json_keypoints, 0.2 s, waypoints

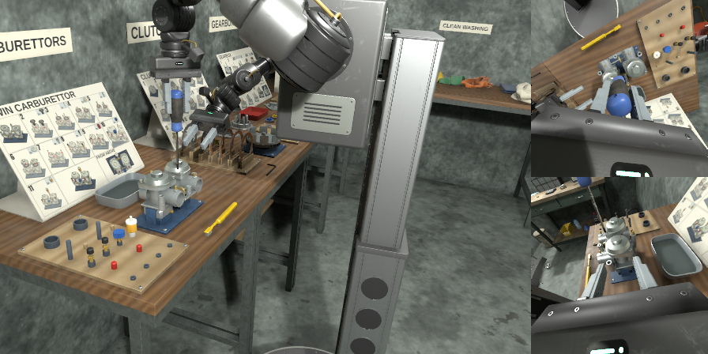R 418 -130 1008, 13 90 -42, 99 -15 0, 48. L 406 22 1148, -3 3 -100, 72 69 0, 33. Base. Camera -19 987 1428, 18 -90 -40, -97 -23 6
{"right": {"points": [401.7, -237.1, 1058.5, 384.4, -124.5, 1007.7, 451.2, -134.6, 1007.4]}, "left": {"points": [409.1, 19.0, 1267.7, 424.6, 40.6, 1147.7, 386.5, 4.3, 1147.8]}, "base": [0.0, 0.0, 0.000]}

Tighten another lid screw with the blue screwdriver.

{"right": {"points": [401.1, -237.1, 1059.1, 383.5, -124.9, 1007.7, 450.4, -134.6, 1008.0]}, "left": {"points": [410.8, 31.4, 1267.7, 404.1, 40.6, 1147.8, 407.3, 20.8, 1147.8]}, "base": [-0.1, 0.0, -0.001]}
